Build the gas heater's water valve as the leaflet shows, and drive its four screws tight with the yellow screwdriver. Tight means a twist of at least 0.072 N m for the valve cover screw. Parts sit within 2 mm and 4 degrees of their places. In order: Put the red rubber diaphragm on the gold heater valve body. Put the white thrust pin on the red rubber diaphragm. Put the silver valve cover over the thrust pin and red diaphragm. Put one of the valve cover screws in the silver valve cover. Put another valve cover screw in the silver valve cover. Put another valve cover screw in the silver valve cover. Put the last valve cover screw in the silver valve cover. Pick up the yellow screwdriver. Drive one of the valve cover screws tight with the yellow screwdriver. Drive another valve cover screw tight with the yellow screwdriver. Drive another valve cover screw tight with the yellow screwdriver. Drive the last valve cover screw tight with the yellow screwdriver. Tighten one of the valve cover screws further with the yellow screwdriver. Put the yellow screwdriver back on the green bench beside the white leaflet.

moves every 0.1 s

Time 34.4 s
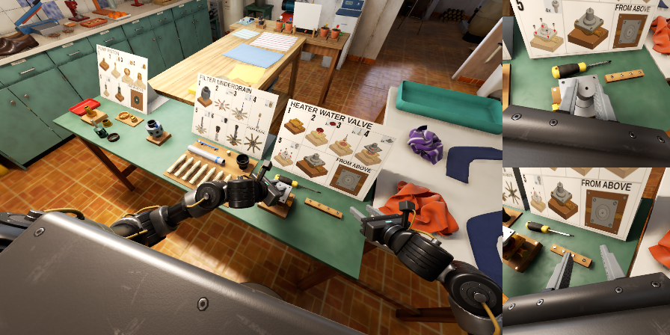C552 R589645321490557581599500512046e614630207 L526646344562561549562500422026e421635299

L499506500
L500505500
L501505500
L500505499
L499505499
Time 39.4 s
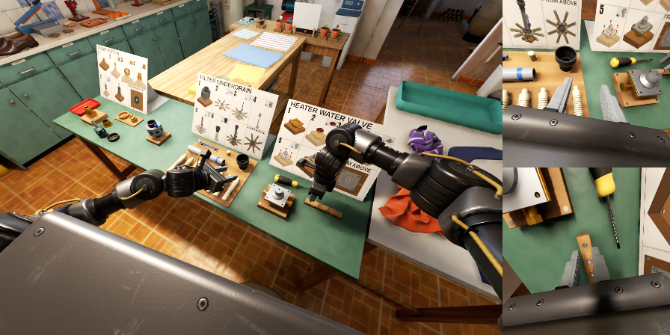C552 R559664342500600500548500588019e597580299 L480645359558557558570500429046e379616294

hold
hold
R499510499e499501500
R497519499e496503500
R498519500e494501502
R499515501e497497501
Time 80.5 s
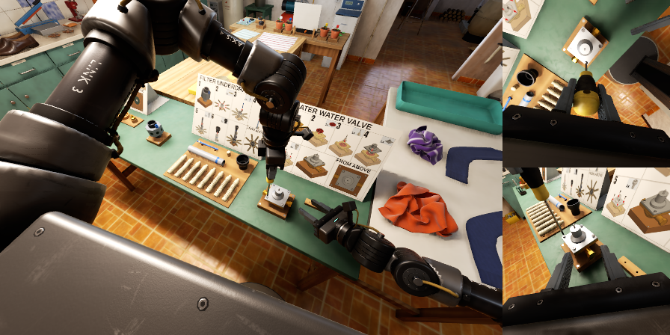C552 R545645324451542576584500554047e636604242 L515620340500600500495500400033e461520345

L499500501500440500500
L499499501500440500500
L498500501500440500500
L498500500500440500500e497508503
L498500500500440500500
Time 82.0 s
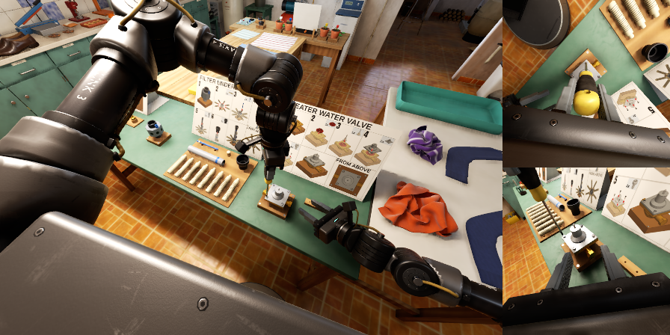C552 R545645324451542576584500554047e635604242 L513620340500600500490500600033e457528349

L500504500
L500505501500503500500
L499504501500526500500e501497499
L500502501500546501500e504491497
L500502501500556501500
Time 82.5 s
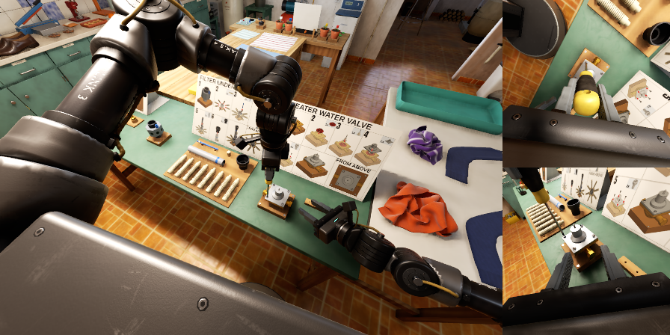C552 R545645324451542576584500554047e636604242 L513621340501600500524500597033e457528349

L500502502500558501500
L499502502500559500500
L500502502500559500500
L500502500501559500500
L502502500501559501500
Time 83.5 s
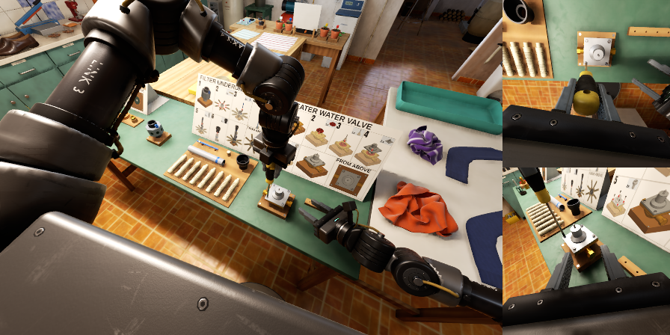C552 R545645324451542576584500554047e636604242 L515621341500600500576500436033e462520345

L501502500500559500500e506490495
L500502499500559500500
L500502498501558500500
L500502498501559500500
L500502499500559500500
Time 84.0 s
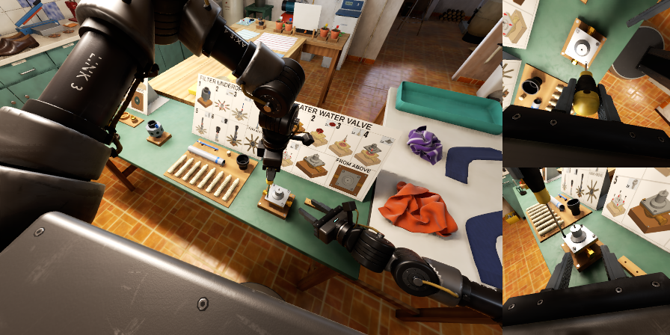C552 R545645324451542576584500554047e636604242 L515622340500600500469500405033e464515343

L499502499500559500500e503498498
L499502499500559500500
L499502499500559500500e502499499
L499502499500554500500
L499502499500535500500
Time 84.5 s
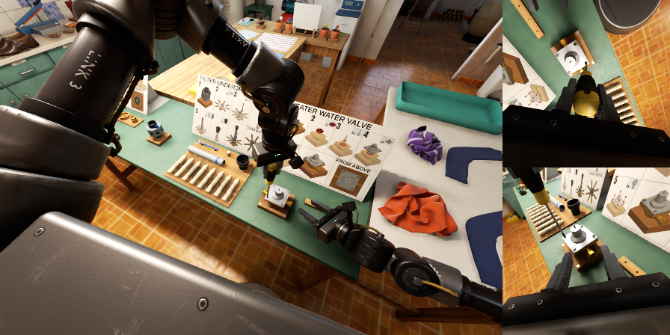C552 R545645324451542576584500554047e636604242 L514622339500600500403500475033e465513341

hold
hold
hold
L500498499500497500500
L500495499500490500500
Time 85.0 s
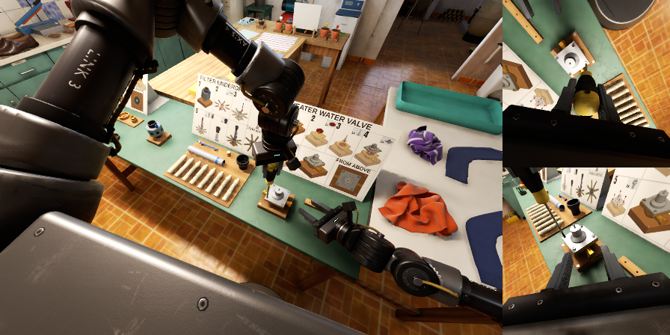C552 R545645324451542576584500554047e636604242 L514621339500600500403500476033e465512341

L500495501499470500500
L501497502499450500500
L501499501500442500500
L501500501501441500500
L500500502500440500500e497509504
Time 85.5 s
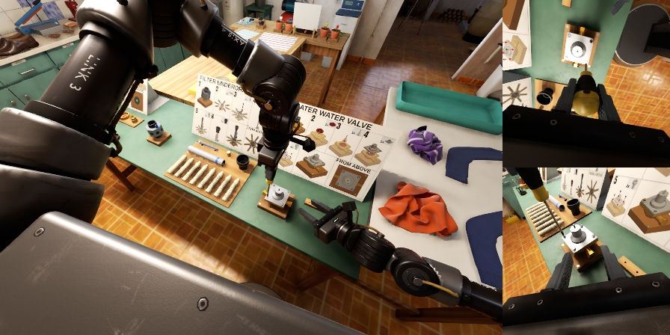C552 R545645324451542576584500554047e636604242 L515620340500600500462500408033e463516343

L500500502500439500500
L500500501500439500500
L499500501500440500500
L499500502500439500500
L498500501500439500500e496508504
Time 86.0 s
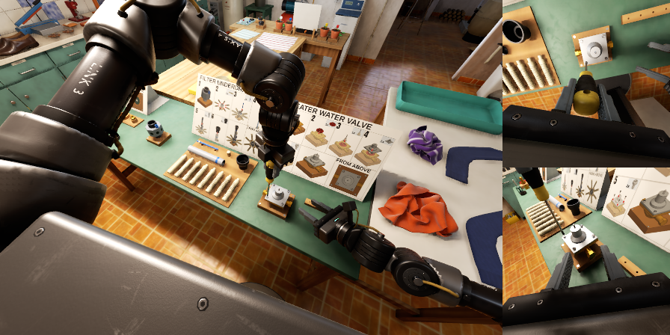C552 R545645324451542576584500554047e636604242 L514620341500600500567500426033e460522346

L498500500500439500500
L498499500500439500500
L498499500500439500500
L498500499500440500500e496508503
L497500500499439500500
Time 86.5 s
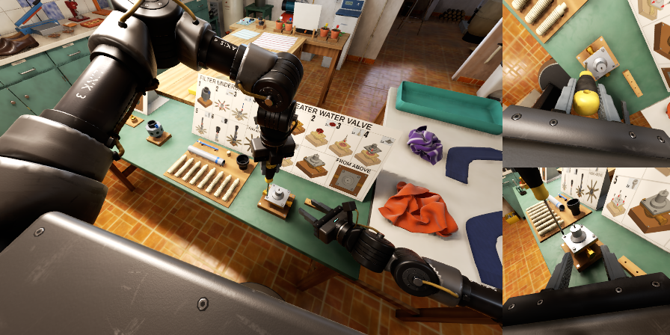C552 R545645324451542576584500554047e636604242 L513620341501600500596499529033e458527348

L498500499499440500500e499501500
L500500498500440501500e502497499
L500499498500439501500
L500499497500439500500e499501501
L500500498500442500500e500495499
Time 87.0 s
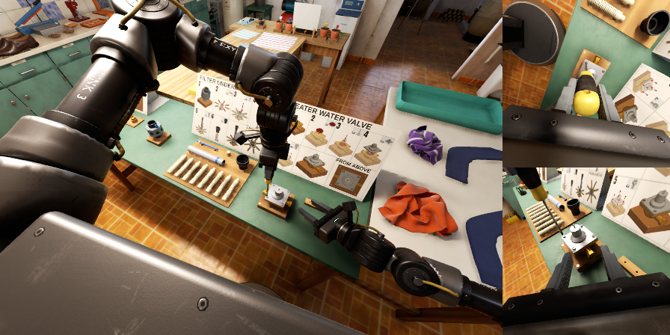C552 R545645324451542576584500554047e636604242 L513620340500600500516500599033e457528349

L500501499500453500500
L499502500499468500500
L500504500
L500505500500503500500e501500500
L500504499501526500500e504495498
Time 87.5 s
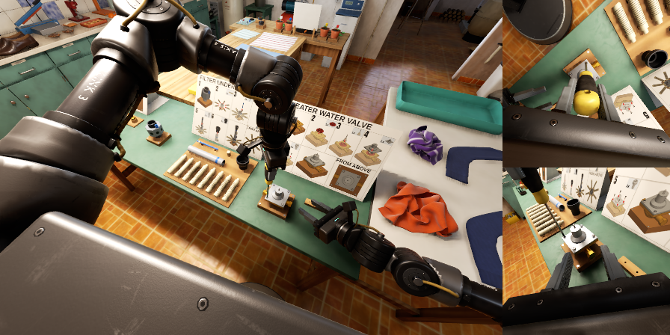C552 R545645324451542576584500554047e636604242 L513621340501600500486500599033e457528349

L499502501500546500500e502494498
L498502502500556500500
L500502502500559501500
L501502502500559501500
L501502502500559501500
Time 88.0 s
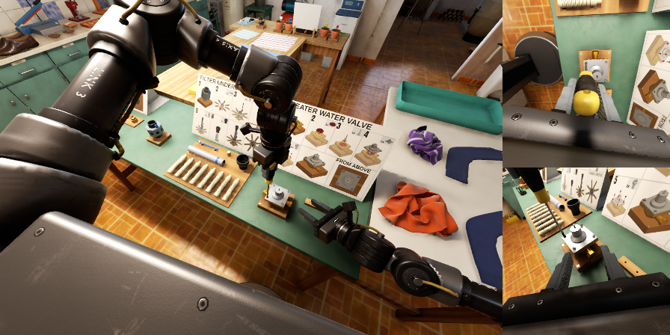C552 R545645324451542576584500554047e636604242 L513621341500600500570500572033e459525348

L500502500501559500500
L500502500501559500500
L501502501500559500500e507490495
L502502501500559501500
L501502499501559500500
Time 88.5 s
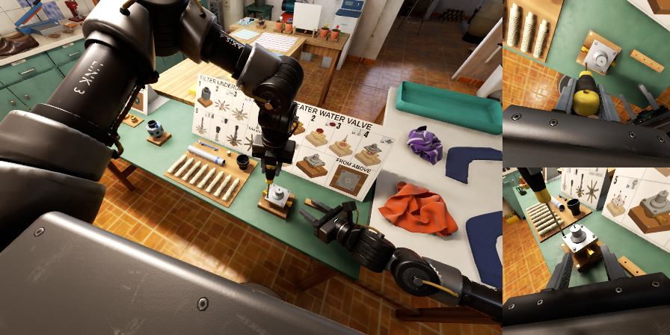C552 R545645324451542576584500554047e636604242 L514622341500600500593500463033e461520346

L501502499501559500500
L501502500500559500500e506491495
L500502500500559500500
L501502499500558500500
L500502498501559500500e509490493
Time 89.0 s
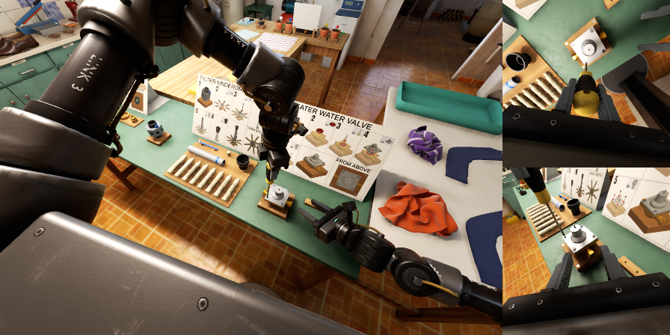C552 R545645324451542576584500554047e636604242 L515622340500600500512500401033e464516343

L500502499500559500500e505496497
L500502499500559500500
L499502499500559500500e502500499
L499502498500559500500
L499502499500559500500e498504502
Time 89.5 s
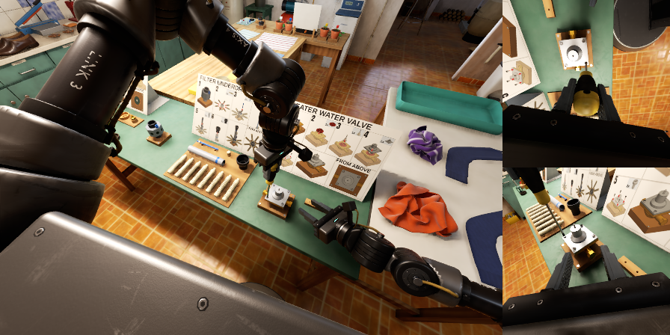C552 R545645324451542576584500554047e636604242 L515622339500600500419500442033e466513341

L498502499500556500500
L499502499500535500500
L499502501499513500500
L500502501499503500500
hold
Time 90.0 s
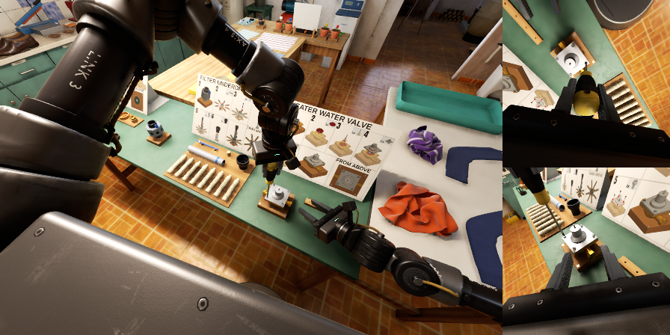C552 R545645324451542576584500554047e636604242 L514622339500600500402500480033e465513342

L500501499500500500500
L500498499500496500500
L500495499500489500500
L501495500500470500500
L501497501500451500500
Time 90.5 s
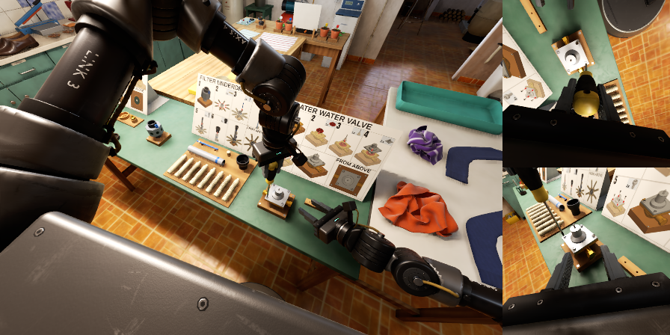C552 R545645324451542576584500554047e636604242 L514620339500600500409500459033e464513342

L501499501500441500500
L501500502500440500500
L501500503500439500500
L500500502500439500500
L499500501500439500500e495509505
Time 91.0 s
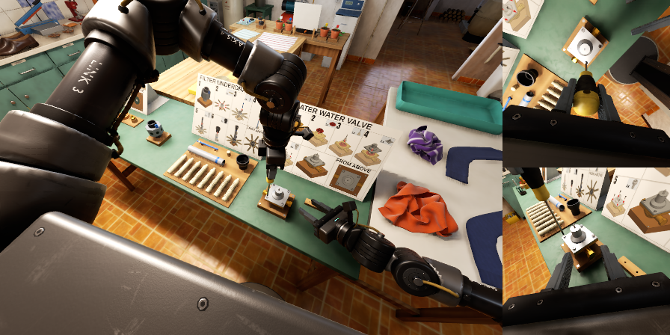C552 R545645324451542576584500554047e636604242 L515620340500600500507500400033e461520345

L499500501500440500500
L499499502500440500500
L498500501500439500500
L498500501500440500500e497508503
L497500500500440500500
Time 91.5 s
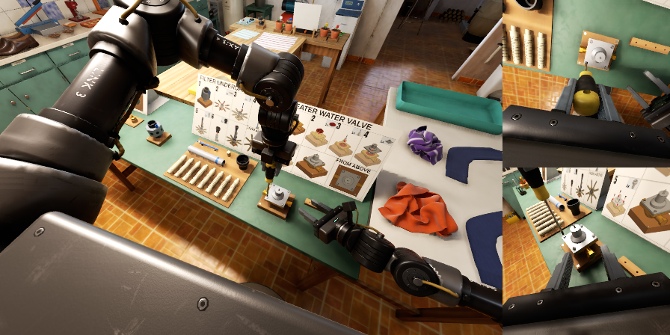C552 R545645324451542576584500554047e636604242 L514620341500600500593500462033e459525347

L497500500500439500500
L500500499500440501500
L500500498500439501500e501500500
L498500499500440500500e501495498
L499499498500440500500
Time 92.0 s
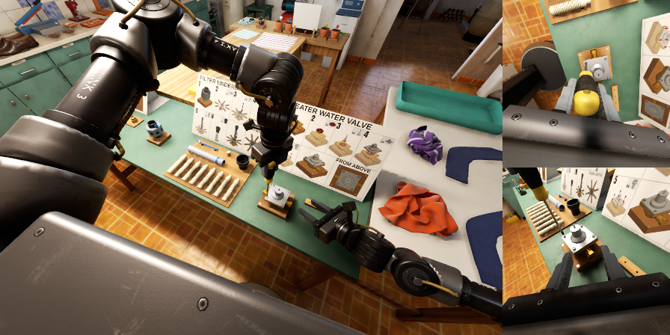C552 R545645324451542576584500554047e635604242 L513620341500600500575500567033e457527348

L499499497500439500500e499498500
L499500498500439500500e500496499
L500500498500441500500
L500501499499453500500
L500502500499468500500
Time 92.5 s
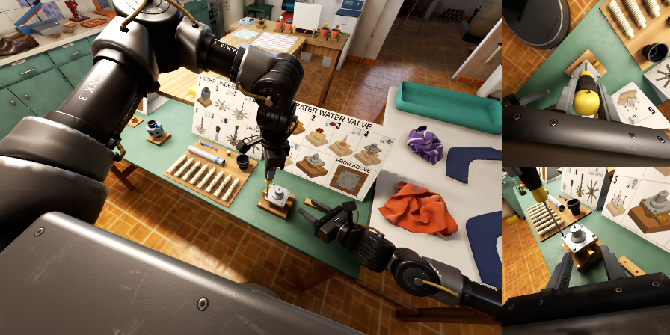C552 R545645324451542576584500554047e636604242 L513620340500600500485500599033e457529349

L500504501
L499505500500503500500e501500500
L499504499501527500500e501495499
L498502500501546500500e502494498
L500502502500556501500
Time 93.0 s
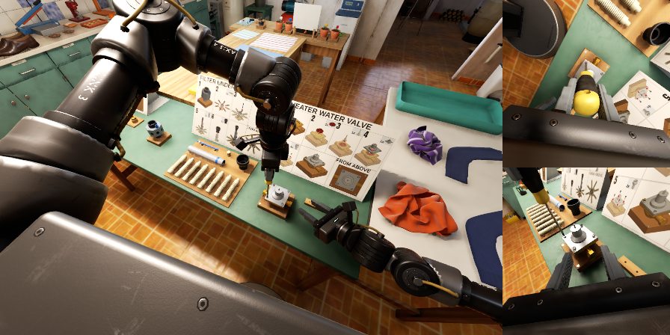C552 R545645324451542576584500554047e636604242 L513622340501600500524499597033e457529349

L500502502500558501500e504492497
L501502502500558501500
L500502502500558500500
L500502500501559500500
L500502500501559500500
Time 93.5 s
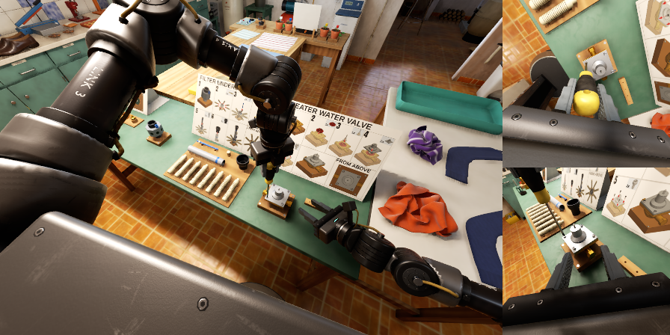C552 R545645324451542576584500554047e636604242 L514622341501600500597499526033e458525348

L502502501500559501500
L502502501500558501500
L501502499501559500500e507490495
L501502499501559500500
L501502500500559500500
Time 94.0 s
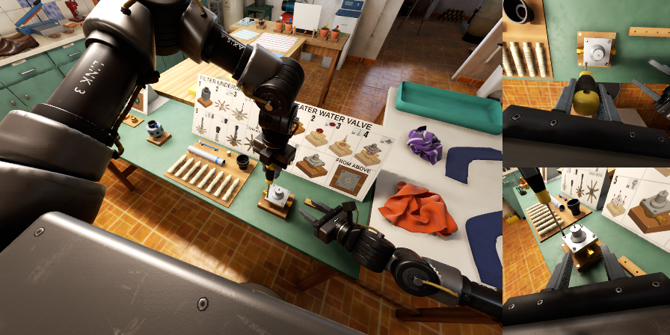C552 R545645324451542576584500554047e636604242 L514622341500600500577500436033e462520345

L500502500500559500500
L501502499500559500500e507489494
L500502498501559500500
L500502498501559500500
L500502499500558500500
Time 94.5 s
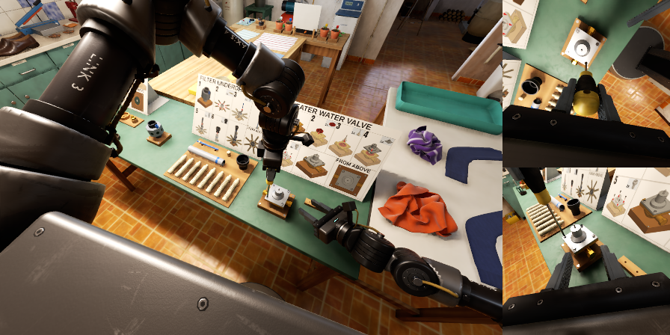C552 R545645324451542576584500554047e636604242 L515622340500600500469500405033e464515343

L499502499500559500500e501499499
L499502499500559500500
L499502499500559500500e501499499
L499502499500554500500
L499502499500534500500
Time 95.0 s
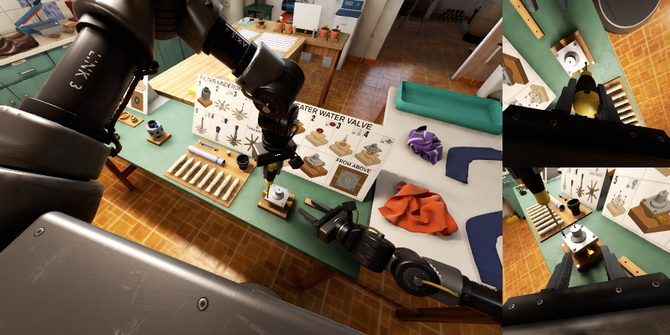C552 R545645324451542576584500554047e636604242 L514622339500600500403500475033e465513341

L499502499500513500500
hold
L500502500
L500501500
L500498499500497500500
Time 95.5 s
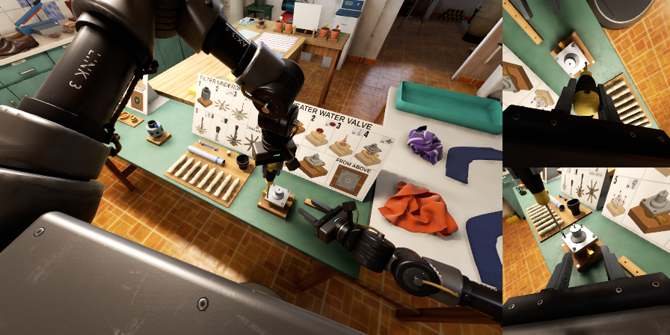C552 R545645324451542576584500554047e636604242 L514622339500600500402500480033e465512341

L500495500500489500500
L501495501499470500500
L501497502499451500500
L501499501500441500500
L500500502500440500500
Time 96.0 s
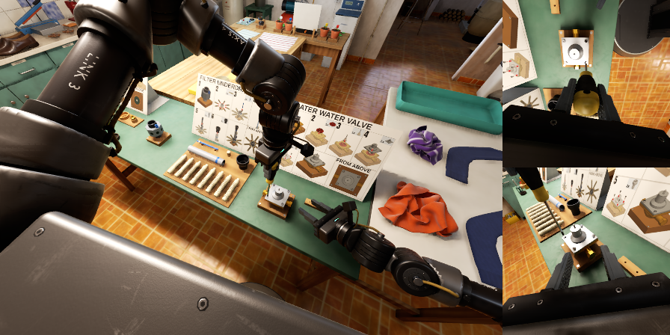C552 R545645324451542576584500554047e636604242 L515620340500600500443500418033e463515343

L500500502500439500500e496509505
L500500502500440500500
L500500501500440500500
L499500501500439500500
L500500501500439501500e497509504
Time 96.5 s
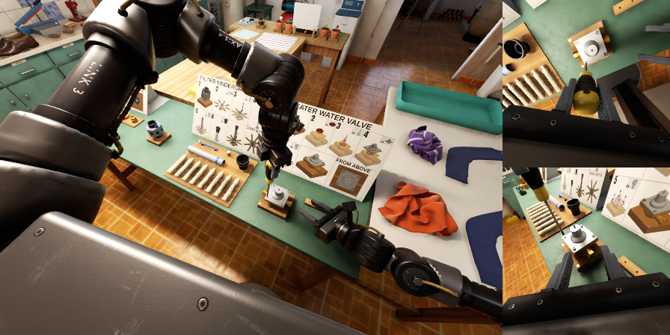C552 R545645324451542576584500554047e636604242 L514620341501600500549500413033e460521346

L500500501500440501500
L498500500500440500500e497508503
L498499501500439500500
L498499500500439500500
L497500499500439500500
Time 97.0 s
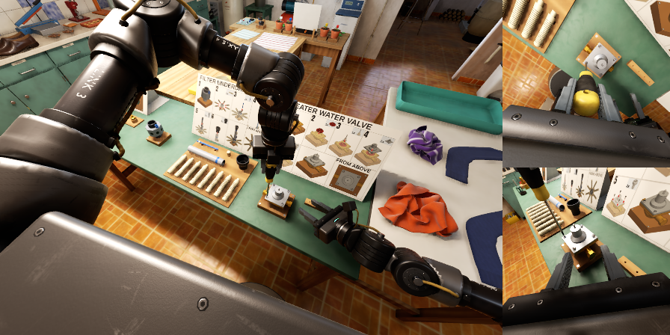C552 R545645324451542576584500554047e636604242 L514620341500600500600500506033e458526348

L497500499500440500500e496508503
L498500498500440500500e499500500
L499500498500440500500e500496499
L499499499499440500500
L499499499499440500500e500500500
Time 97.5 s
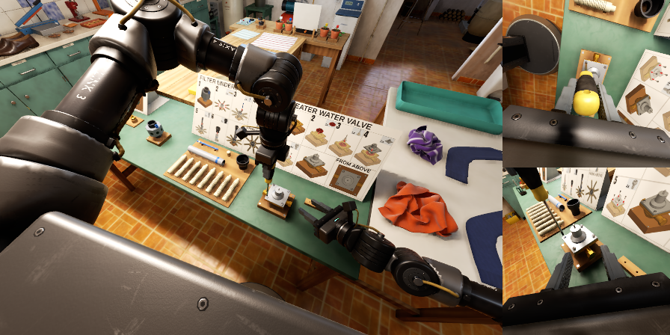C552 R545645324451542576584500554047e636604242 L513620340500600500537500593033e457528349

L499501498500441500500e501496499
L500501498500453500500
L501501497500468500500
L501503499
L500505501500503500500
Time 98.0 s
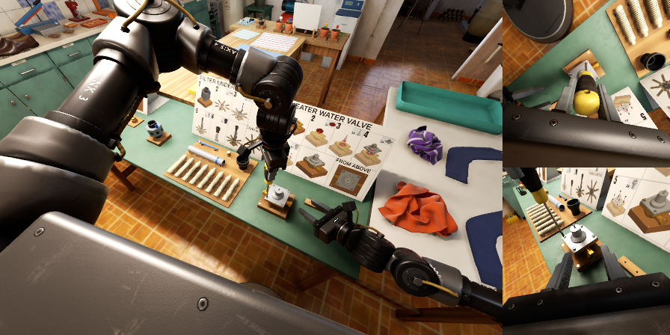C552 R545645324451542576584500554047e636604242 L513622340500600500479500598033e457529349

L500504501500527500500e502497499
L498502501500547500500e503492497
L499502502500556500500
L500502502500558501500
L501502502500558501500
